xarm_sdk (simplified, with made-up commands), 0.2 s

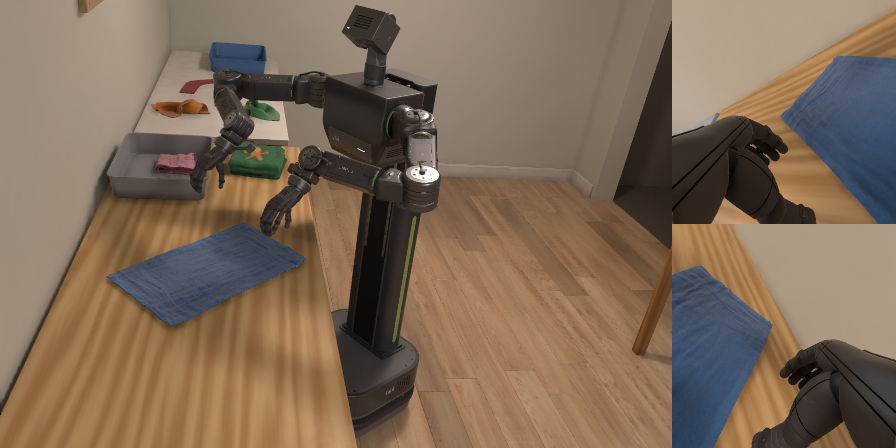R 528 -152 176, 4 0 -100, 100 0 4, 60, tips 13 3 105, 17 75 106, 4 76 105, -10 77 102, -24 78 91. L 510 148 175, 4 1 -100, -100 0 -4, 59, tips 13 -3 105, 17 -76 105, 4 -75 105, -10 -77 103, -23 -77 91. Base. Camera 1433 1324 964, -62 -64 -46, -75 66 10
right.set_servo_cartesian([528.3, -152.5, 176.4, 177.4, -0.3, 89.8])
right.set_gripper_position(631)
right.move_thumb(12.7, 2.9, 104.9)
right.move_index(17.4, 75.2, 105.7)
right.move_middle(3.6, 75.5, 105.4)
right.move_ring(-10.1, 76.6, 102.3)
right.move_little(-23.5, 77.5, 90.9)
left.set_servo_cartesian([509.6, 147.8, 175.0, -177.5, 0.6, -90.0])
left.set_gripper_position(627)
left.move_thumb(12.6, -3.3, 104.7)
left.move_index(17.4, -75.5, 105.4)
left.move_middle(3.5, -75.3, 105.3)
left.move_ring(-10.3, -76.5, 102.6)
left.move_little(-23.4, -77.4, 90.8)
base.move(0.0, 0.0, 0.0)

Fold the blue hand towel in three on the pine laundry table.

right.set_servo_cartesian([528.4, -152.1, 176.5, 177.4, -0.2, 89.8])
right.set_gripper_position(635)
right.move_thumb(12.8, 2.7, 104.9)
right.move_index(17.3, 75.4, 105.7)
right.move_middle(3.6, 76.1, 105.4)
right.move_ring(-10.2, 76.4, 102.3)
right.move_little(-23.5, 77.4, 91.2)
left.set_servo_cartesian([509.6, 148.4, 174.5, -177.3, 0.3, -90.0])
left.move_thumb(12.8, -3.0, 104.7)
left.move_index(17.4, -75.3, 105.4)
left.move_middle(3.5, -75.2, 105.3)
left.move_ring(-10.3, -76.3, 102.6)
left.move_little(-23.4, -77.2, 90.9)
base.move(1.1, -29.8, 2.8)
